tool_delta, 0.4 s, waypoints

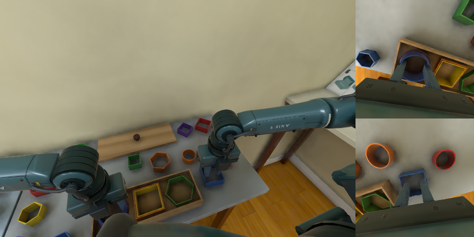R 114 468 268, -1 100 0, 98 1 19, 28. L -175 455 149, 1 100 0, 92 -1 40, 45. Base. Camera 503, 0 66 75, 100 0 0

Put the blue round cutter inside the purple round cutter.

R500500511500500500500 L499501517500500500505
